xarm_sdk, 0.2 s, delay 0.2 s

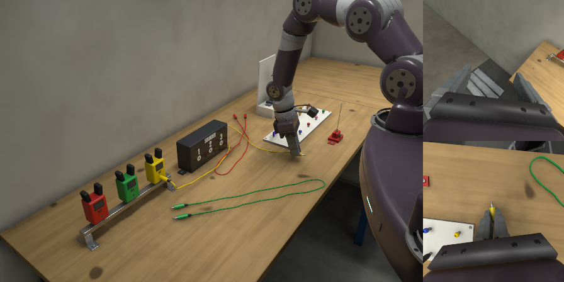R 282 -420 33, -32 4 -95, 10 99 1, 10. L 301 421 232, 82 21 -53, 25 -97 0, 94. Base. Camera 288 582 622, 24 -84 -49, -97 -26 -2
right.set_servo_cartesian([282.4, -420.1, 32.9, 179.4, -18.6, 174.5])
right.set_gripper_position(95)
left.set_servo_cartesian([301.2, 420.7, 232.1, -179.9, -57.7, 14.5])
left.set_gripper_position(850)
base.move(0.0, 0.0, 0.0)

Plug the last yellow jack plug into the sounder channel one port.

right.set_servo_cartesian([315.1, -390.9, 54.1, 177.8, -16.0, 201.0])
right.set_gripper_position(0)
left.set_servo_cartesian([301.1, 421.3, 231.8, -180.0, -57.8, 14.5])
base.move(-0.1, 0.0, 0.0)
